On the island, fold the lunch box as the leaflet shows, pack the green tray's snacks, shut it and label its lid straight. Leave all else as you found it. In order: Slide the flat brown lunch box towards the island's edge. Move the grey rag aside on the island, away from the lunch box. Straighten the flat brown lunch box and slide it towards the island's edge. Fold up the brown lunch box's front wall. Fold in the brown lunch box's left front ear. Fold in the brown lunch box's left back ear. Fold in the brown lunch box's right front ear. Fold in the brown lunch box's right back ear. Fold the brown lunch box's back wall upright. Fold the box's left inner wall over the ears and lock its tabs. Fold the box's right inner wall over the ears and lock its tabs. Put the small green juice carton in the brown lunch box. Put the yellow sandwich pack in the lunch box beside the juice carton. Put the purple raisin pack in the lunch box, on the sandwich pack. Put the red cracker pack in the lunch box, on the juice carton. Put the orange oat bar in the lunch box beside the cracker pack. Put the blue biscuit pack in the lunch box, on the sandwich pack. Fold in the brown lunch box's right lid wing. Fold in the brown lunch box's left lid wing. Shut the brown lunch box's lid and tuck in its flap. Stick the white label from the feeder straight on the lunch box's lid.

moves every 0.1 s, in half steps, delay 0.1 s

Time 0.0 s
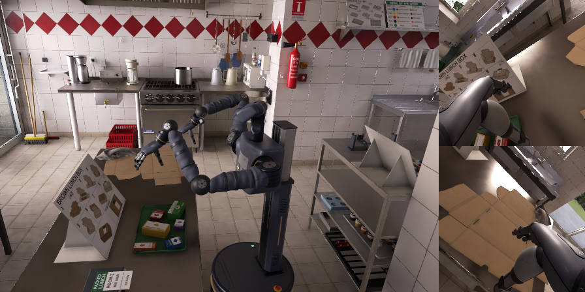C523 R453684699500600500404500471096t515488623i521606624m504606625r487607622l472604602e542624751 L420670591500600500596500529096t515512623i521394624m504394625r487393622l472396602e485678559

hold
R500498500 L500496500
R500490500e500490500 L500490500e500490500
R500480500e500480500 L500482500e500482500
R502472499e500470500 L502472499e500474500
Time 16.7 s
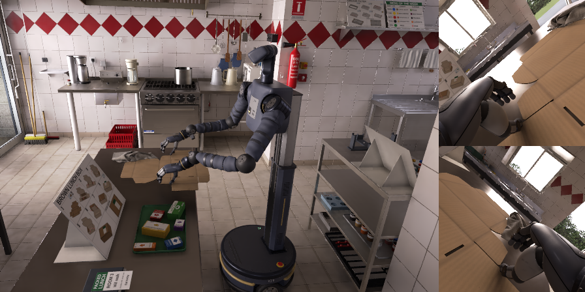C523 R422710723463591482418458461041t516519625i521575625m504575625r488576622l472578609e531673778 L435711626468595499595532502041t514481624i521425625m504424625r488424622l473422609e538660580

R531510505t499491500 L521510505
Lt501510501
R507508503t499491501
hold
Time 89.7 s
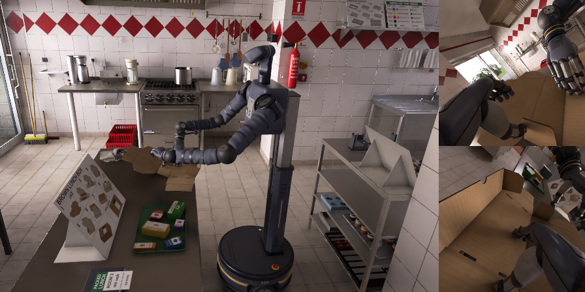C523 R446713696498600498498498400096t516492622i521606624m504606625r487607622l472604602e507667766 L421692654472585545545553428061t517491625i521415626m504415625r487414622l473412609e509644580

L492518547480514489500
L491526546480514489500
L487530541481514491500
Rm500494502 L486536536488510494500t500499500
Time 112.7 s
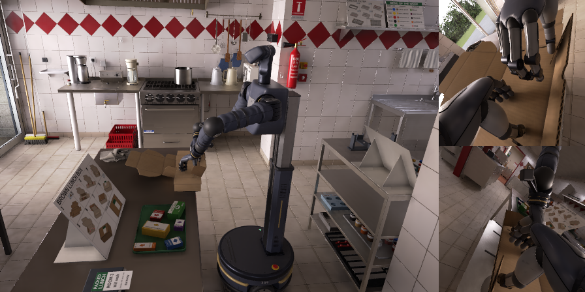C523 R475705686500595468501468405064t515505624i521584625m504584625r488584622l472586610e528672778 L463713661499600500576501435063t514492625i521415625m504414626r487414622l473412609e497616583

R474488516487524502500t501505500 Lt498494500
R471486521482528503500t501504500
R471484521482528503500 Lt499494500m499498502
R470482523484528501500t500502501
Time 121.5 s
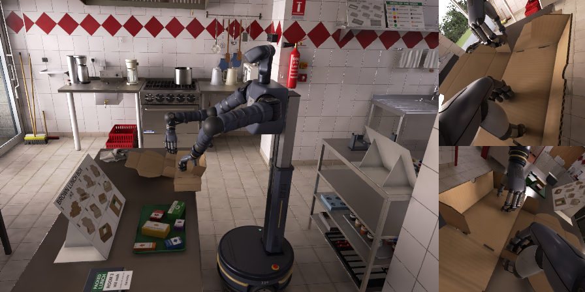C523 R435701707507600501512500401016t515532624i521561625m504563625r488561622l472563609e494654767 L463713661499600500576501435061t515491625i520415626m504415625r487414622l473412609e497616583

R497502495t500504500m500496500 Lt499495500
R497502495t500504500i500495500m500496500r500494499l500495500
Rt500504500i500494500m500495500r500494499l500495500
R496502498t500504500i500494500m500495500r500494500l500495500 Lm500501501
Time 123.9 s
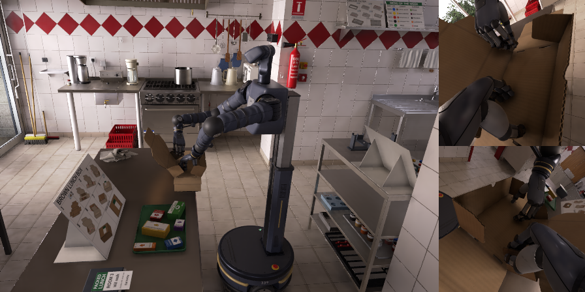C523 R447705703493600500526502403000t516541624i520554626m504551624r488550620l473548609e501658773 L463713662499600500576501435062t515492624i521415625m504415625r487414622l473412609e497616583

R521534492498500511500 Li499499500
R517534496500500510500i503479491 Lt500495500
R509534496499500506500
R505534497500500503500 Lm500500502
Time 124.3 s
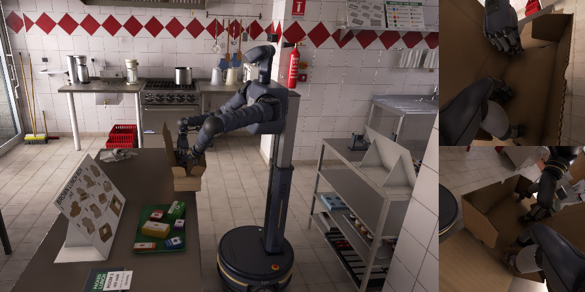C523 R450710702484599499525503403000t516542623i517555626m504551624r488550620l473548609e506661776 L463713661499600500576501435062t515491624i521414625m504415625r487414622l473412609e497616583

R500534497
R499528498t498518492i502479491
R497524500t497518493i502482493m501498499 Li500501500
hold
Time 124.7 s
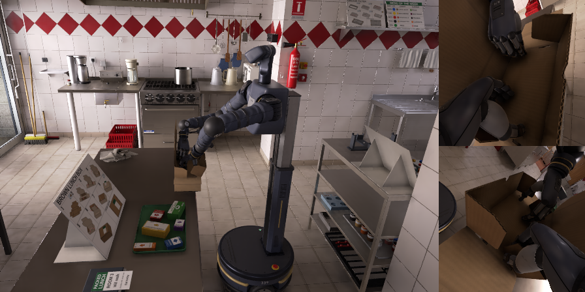C523 R450712701483598498525502403000t519541624i519554626m504550624r488550620l473548609e507662776 L463713661499600500576501435062t515491624i521414625m504414626r487414622l473412609e497616583

Rt499521491i501484494 Lm499500501
Lt500496501
L499514496
L501490494499498498500t501497501
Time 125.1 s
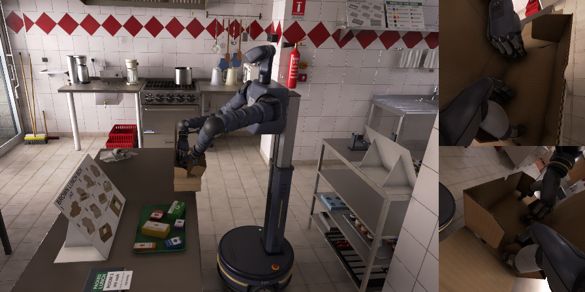C523 R449712701483598498525502403000t521540624i523554627m505549623r488550620l474548609e507662776 L463712661499600500576501435061t515490625i520415625m504414626r487414622l473412609e497616583

L508462497500494503500t501498500
L524430503498486511500t500502499m500501499
L542422500497480519500t500503499e520494469
L549430493501476526500t500503500e524510468
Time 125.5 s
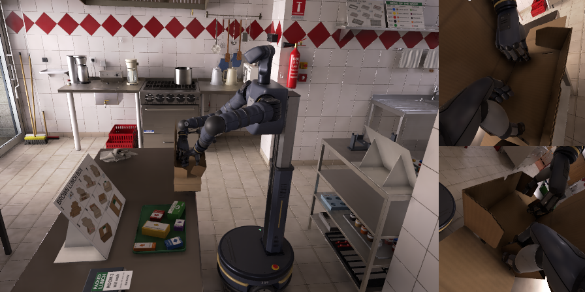C523 R449712701483598497525502403000t522540624i523554627m505549623r488550620l474548609e507662776 L469700661491600498581506442060t515490624i521415625m503415626r487414622l473412609e500613577

L552446483505476528500t500502500e531528464
L552460473509480530500e540542462
L552476463510484532500e548548457
L548490454513486532500
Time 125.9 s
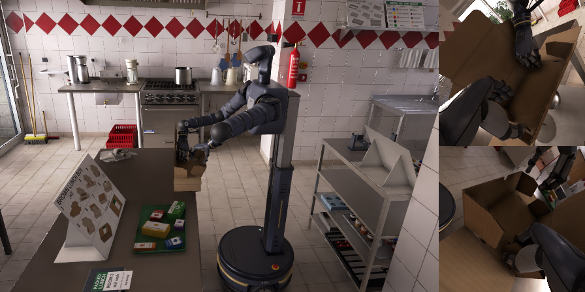C523 R449712701483598497525502403000t522540624i523554627m505549623r488550620l474548609e507662776 L479691655469595501585528456062t515492624i521415625m503415625r487414622l473412609e508621569

L547504448516486533500e587568444
L543520443517488535500e612576441
L541534440515490536500e623570448
L536548440514490534500e614560464
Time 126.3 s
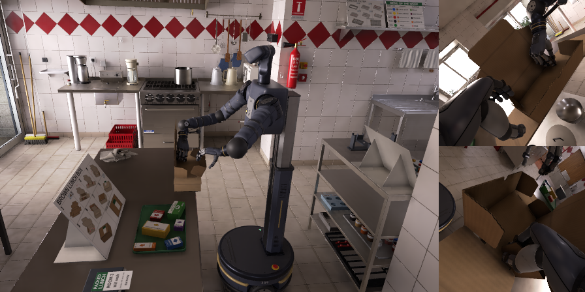C523 R449712701483598498525502403000t522540624i523554627m505549623r488550620l474548609e507662776 L488693644446584507578553468062t515492624i521415625m503415625r487414622l473412609e530635557

L534560444511490534500
L531568447511488534500
L527570452511488534500
L523572457511486534500
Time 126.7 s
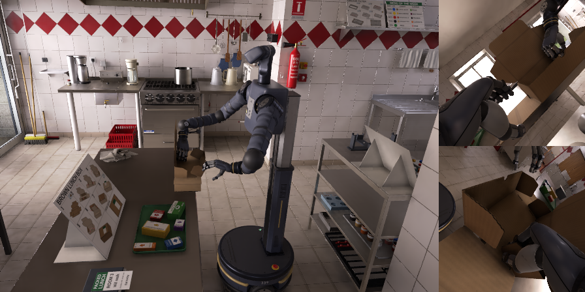C523 R449712701483598497525502403000t522540624i523554627m505549623r488550620l474548609e507662776 L494706632426567508564574479062t515492624i521415625m503415625r487414622l473412609e543646557

L519574460511486534500
L514574461511486534500e526572548
L508574463511486534500e533574555
L504574463511486534500e539574563
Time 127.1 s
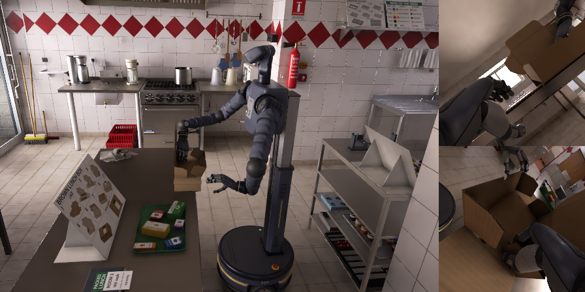C523 R449712701483598498525502403000t522540624i523554627m505549623r488550620l474548609e507662776 L498720623411545505544589492062t515492624i521415625m503415625r487414622l473412609e549661567

L493566466508488529500e538566564
L474552474505492518500e522548553
L457536481504496509500
L446520489
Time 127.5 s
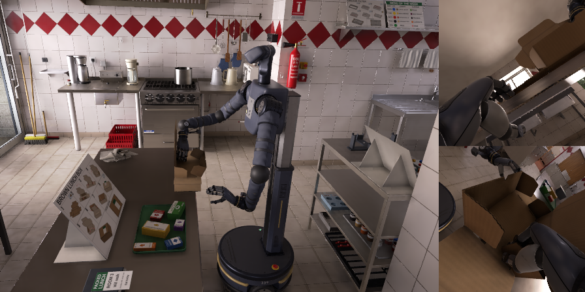C523 R449712701483598498525502403000t522540624i523554627m505549623r488550620l474548609e507662776 L493731618404529502529596500062t515492624i521415625m503415625r487414622l473412609e553672579

L441508492
L445502495
L456494497
L476482500
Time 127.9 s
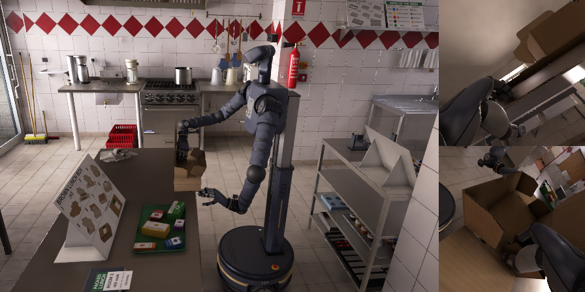C523 R449712701483598498525502403000t522540624i523554627m505549623r488550620l474548609e507662776 L483731616404529502529596500062t515492624i521415625m503415625r487414622l473412609e549672580

L492470499t500501500i500499500m501499500r500499500
L497454500
L498446501t500503500i500497500m500496500r500497500l500497499
L497448507499500498500t500503500m500495500
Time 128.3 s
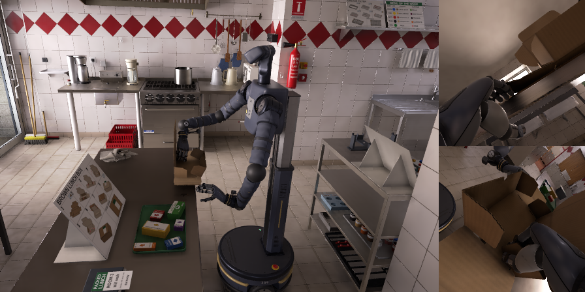C523 R449712701483599498525502403000t521541624i523554627m505549623r488550620l473548609e507662776 L482722616405530502530595500064t515493624i521414625m504415625r487413622l473411609e549667573

L498450511500500493500t500505500i500495500m500492500r500495500
L496450515500500486500i501495500m500493499l500499500e498462462
L495452521501500480500t500505500i501492500m500494500r500495500l500497499e496460463
L493452525500500478500t500504500i501492499m500498500l500496499
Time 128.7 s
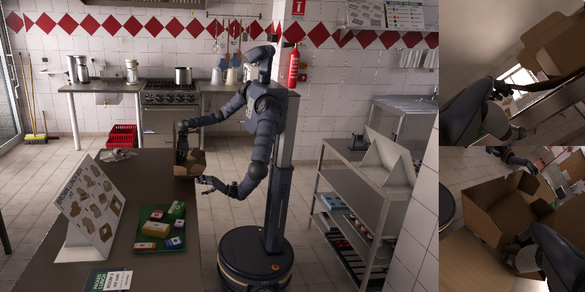C523 R449712701483599498525502403000t521540624i523554627m505549623r488550620l473548609e507661776 L482712620408539501539592500075t515498625i521410626m504406625r487408622l473407608e549659565

L492454530500500478500t500505500i501490499m500497500r500495500l500495498
L491456533500500478500t500504500i501491499m500498500
L492460537500500478500t500505500i500491499m500496500r500495500l499495498
L491462540498502477500i500494499
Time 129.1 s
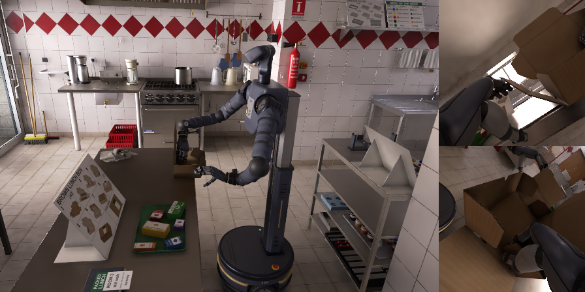C523 R449712701483599498525502403000t522540624i523553626m505549623r488550620l473548609e507661776 L481702626415553501553585499089t515504624i521398625m504402625r487402622l472402606e549654560

L492466545500502476500t500505500i500495499m500495500r500495500l500496498
L492468547501500477500i500496499e479500505
L491474550500500478500t501505499i500496498m500495500r500495500l500496498e473506514
L488478552500500478500e471512521
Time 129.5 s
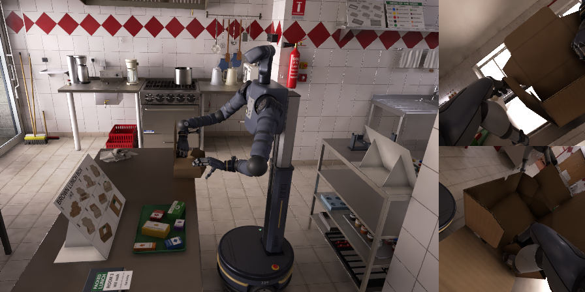C523 R449712701483599498525502403000t522540624i523553626m505549623r488550620l473548609e507662776 L481696635424565501565576499096t515509624i521393624m504398625r487397622l472398604e547653560

L491484546499500481500i501498499
L494492526499500488500i501497499
Li501497499
hold
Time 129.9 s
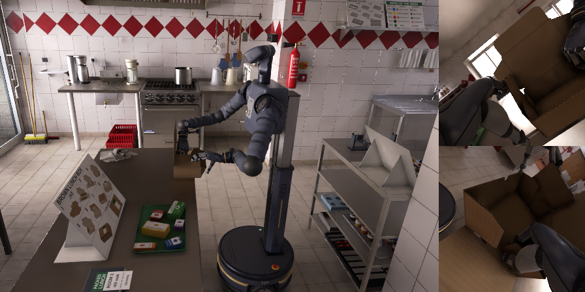C523 R449712701483599498525502403000t522540624i523553626m505549623r488550620l473548609e507661776 L480694643432573501573568499096t515512623i521393624m504395625r487394622l472396603e542655564

L497502500i501499499
L500500503500496503500i501499499m500499500r500499500l500499500
L505496511500488503500
L505492518501478504500i502500500m500499500
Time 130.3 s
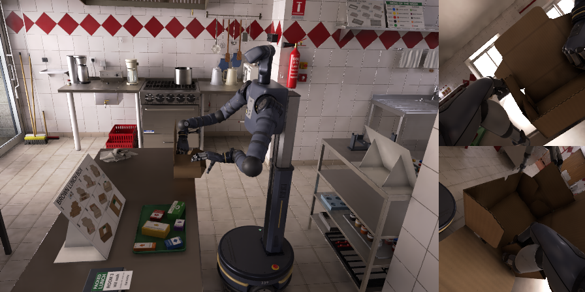C523 R449712701483599498525502403000t522540624i523553626m505549623r488550620l473548609e507661776 L481693643431572498572569502096t515512623i521393623m504394625r487393622l472397603e542658566

L502496520500468503500i502500500
L497500519498466501500i501503501m500501500r501501500
L491502519498470501500i500505502e500552566
L486502512498476504500i500505502m500499500r500503500l500501500e510544556
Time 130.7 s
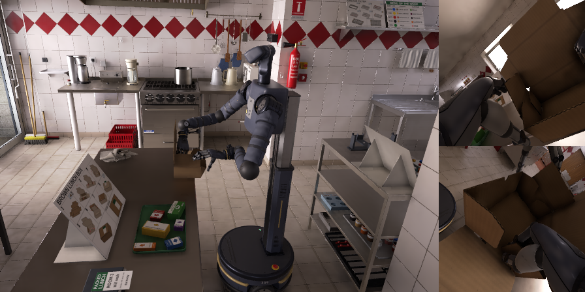C523 R449712701483599498525502403000t522540624i523553626m505549623r488550620l473548609e507662776 L481692647432571483568571518096t516512623i522395624m504395625r488394622l472397603e541669579

L481502508497484507500t500494501i499505502m500501500e513530540
L479502505497490507500t500492502i499508502m500502500r500508500l500504502e508518526
L481502504497494507500t500492502i500509501m500504500r500508500l499503502e507512520
L482502503496496508500t501494502i501507500m500504500r500507500l499503501e508512514
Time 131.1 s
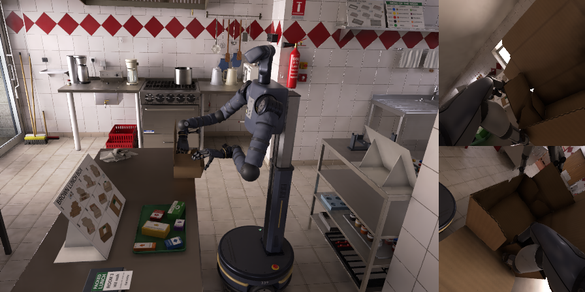C523 R449712701483599498525502403000t522540624i523553626m505549623r488550620l473548609e507661776 L478692647430567475563574523090t515506625i520404626m504397625r488402622l473403606e543674586

L485500503496498508500t501495501r500504500e509510513
L488502504497498507500i500502500m500502500r500503500l500501501e510508510
Lt501496501i500502500m500502500l500501501e505504507
Lm500502500r500502500
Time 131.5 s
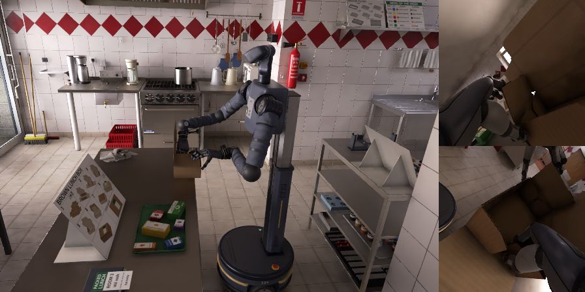C523 R449712701483599498525502403000t522540624i523553626m505549623r488550620l473548609e507661776 L476692648427563473559578523083t514503625i520409626m504400625r488407622l472405607e545675588

Ll500502501
Lt501497500
hold
hold
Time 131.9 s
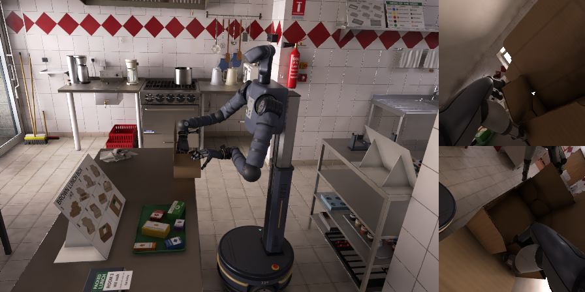C523 R449712701483599498525502403000t522540624i523553626m505549623r488550620l473548609e507661776 L476692648427563473559578523081t514501626i520409626m504401625r488408622l472407608e545675588

R504522502 L492500503500514497500t501497500i500502500m500501500r500501500
R504518502 L487498506501528494500m500502500l500501500
R506516501 L486498508502534489500t501498500i501499500m500501500r500499500l500499500
R506512501 L488500511502534486500t501501500i501494500r500496500l500496498
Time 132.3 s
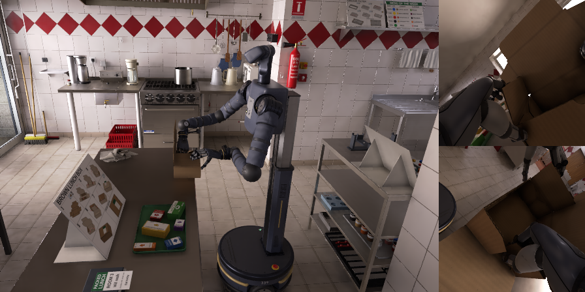C523 R449712701483599498525502403000t522540624i523554627m505549623r488550620l473548609e507661776 L474692649427566485565575513080t514501625i520411626m504403625r488408622l473408608e545671581

L490502514502532486500t501503500i501492500r500494500l500494498
L490504517501532484500i501498500r500498500l500498499
L493506517500532483500t501495501i501504500m500502500r500505500l500504502e482462464
L494508516499530481500t501491501i501506500r500502500l500502501e479462466
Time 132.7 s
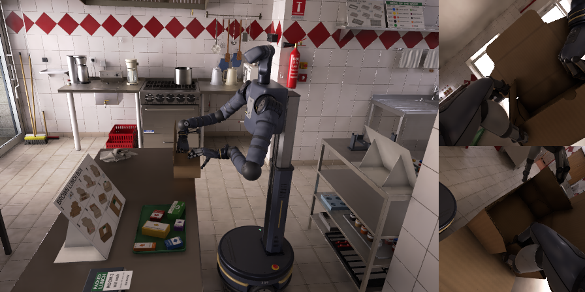C523 R449712702483599498525503403000t521540624i523554627m505549623r488550620l473548609e507661776 L473693653433574502574567497083t514504625i520407626m504403625r488406622l473404607e542664572

L495510513498528480500t501493501r500504500l500504502
L493510515496526476500
L493512515496522473500r500503500
L492514510495518472500
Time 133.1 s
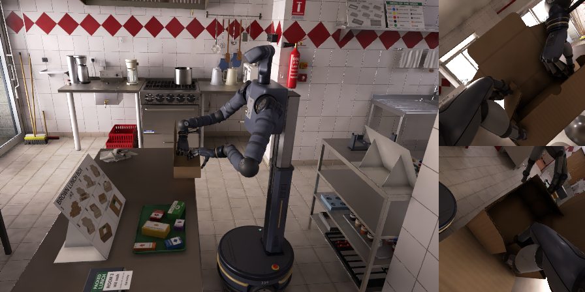C523 R449712702483599498525503403000t521540624i523554627m505549623r488550620l473548609e507661776 L472695656448585511583553481077t514499626i520410626m504404625r488409622l473408608e538657567

L493514507491516470500t501497500m500501500
L493512507491512470500
L496508505495508482500t500498500
Lt500497500i501502500m500501500r500501500l500501500
